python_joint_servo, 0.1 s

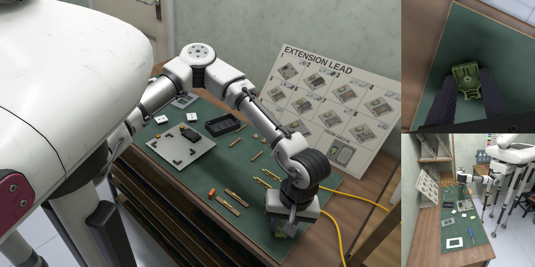R joints 13 102 98 115 -97 -79 -140, 399 -418 25, 2 1 -100, -23 97 1, 28. Torso joints 552. Base. Camera -12 -348 636, 71 26 -65, 37 -93 2
arm.servo_j([0.232, 1.777, 1.716, 2.002, -1.693, -1.373, -2.436])
arm.gripper.move(0.028)
torso.move(0.552)
base.move(0.000, 0.000, 0.000)

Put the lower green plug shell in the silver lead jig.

arm.servo_j([0.230, 1.793, 1.706, 2.003, -1.712, -1.376, -2.433])
arm.gripper.move(0.000)
